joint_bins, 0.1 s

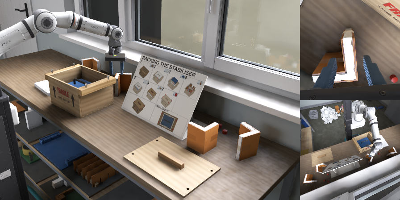R joints 101 62 50 0 68 -53, -85 -715 131, 0 0 -100, 75 67 0, 46. Torso joints 490. Base. Camera -1394 301 758, 64 -63 -44, -70 -72 1

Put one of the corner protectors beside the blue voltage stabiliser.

128 129 129 128 126 128 106 128 128 128 128
